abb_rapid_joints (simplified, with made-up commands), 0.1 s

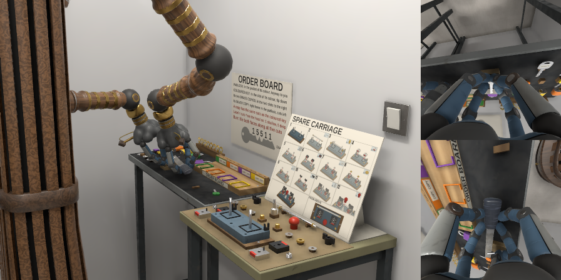R joints -4 45 -106 79 24 -73 -25, 470 213 45, 36 3 -93, -60 77 -21, 36, tips 0 -30 175, 26 8 175, 4 26 177, -25 -6 176. L joints 10 -23 13 108 21 -63 -82, 445 359 37, 44 -9 -89, -49 81 -32, 10, tips 0 9 179, 11 -2 179, -1 -20 180, -21 0 179. Torso joints 679. Base. Camera -354 -1538 598, 46 86 -23, 88 -47 0
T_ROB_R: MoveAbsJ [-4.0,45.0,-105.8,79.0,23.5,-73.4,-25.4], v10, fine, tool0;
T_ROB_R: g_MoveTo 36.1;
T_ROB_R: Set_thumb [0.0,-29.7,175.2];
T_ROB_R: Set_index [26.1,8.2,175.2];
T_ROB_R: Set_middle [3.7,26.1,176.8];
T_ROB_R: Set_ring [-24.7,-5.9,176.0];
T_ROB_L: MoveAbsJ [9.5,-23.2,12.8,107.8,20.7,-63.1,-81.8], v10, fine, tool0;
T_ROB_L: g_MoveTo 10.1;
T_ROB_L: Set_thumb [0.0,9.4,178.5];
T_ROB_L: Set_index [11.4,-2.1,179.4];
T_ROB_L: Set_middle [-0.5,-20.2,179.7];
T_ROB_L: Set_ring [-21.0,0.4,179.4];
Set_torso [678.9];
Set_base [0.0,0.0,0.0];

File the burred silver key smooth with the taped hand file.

T_ROB_R: MoveAbsJ [-3.3,45.0,-106.6,79.7,23.3,-73.0,-25.1], v150, fine, tool0;
T_ROB_R: g_MoveTo 21.2;
T_ROB_R: Set_thumb [1.0,-11.5,165.2];
T_ROB_R: Set_index [7.5,-15.6,164.6];
T_ROB_R: Set_middle [-14.1,1.8,160.7];
T_ROB_R: Set_ring [-4.5,15.0,163.7];
T_ROB_L: MoveAbsJ [9.5,-23.0,12.9,107.3,20.7,-63.1,-82.0], v20, fine, tool0;
T_ROB_L: g_MoveTo 0.0;
T_ROB_L: Set_thumb [0.0,-3.9,170.5];
T_ROB_L: Set_index [-10.4,-0.3,165.4];
T_ROB_L: Set_middle [-0.1,2.2,166.5];
T_ROB_L: Set_ring [0.1,-0.3,167.3];
Set_base [0.0,-0.3,0.0];
